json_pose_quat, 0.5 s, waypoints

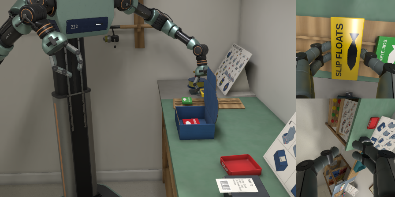R 520 -300 388, 46 33 -82, 30 81 50, 25, tips 0 -22 146, 12 20 146, -12 20 146. L 367 596 85, 23 -6 -97, -66 -75 -11, 49, tips 0 34 145, 12 -33 146, -12 -32 147. Base. Camera 1588 -853 664, -73 61 -31, 65 76 -2
{"right": {"position": [0.520, -0.300, 0.388], "rotation": [0.199, 0.211, 0.931, 0.223], "gripper": 0.025, "thumb": [0.000, -0.022, 0.146], "index": [0.012, 0.020, 0.146], "middle": [-0.012, 0.020, 0.146]}, "left": {"position": [0.367, 0.596, 0.085], "rotation": [0.016, -0.927, 0.356, -0.119], "gripper": 0.049, "thumb": [0.000, 0.034, 0.145], "index": [0.012, -0.033, 0.146], "middle": [-0.012, -0.032, 0.147]}, "base": [0.000, 0.000, 0.000]}

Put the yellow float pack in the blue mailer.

{"right": {"position": [0.521, -0.301, 0.387], "middle": [-0.012, 0.021, 0.146]}, "left": {"position": [0.384, 0.427, 0.114], "rotation": [0.038, -0.933, 0.326, -0.149], "gripper": 0.035, "thumb": [0.000, 0.021, 0.143], "index": [0.012, -0.022, 0.144], "middle": [-0.012, -0.022, 0.145]}}
